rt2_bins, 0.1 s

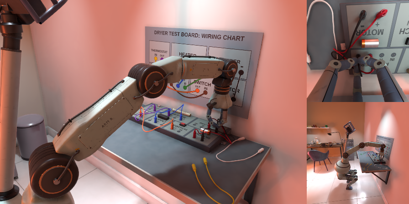R 617 -192 65, 1 0 -100, 52 85 0, 1, tips 0 -7 144, 8 3 144, -9 3 145. Base. Camera -222 -545 505, 71 61 -36, 66 -76 1

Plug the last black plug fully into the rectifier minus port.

0 128 128 133 128 128 128 254 128 125 129 132 130 129 125 130 129 128 128 128
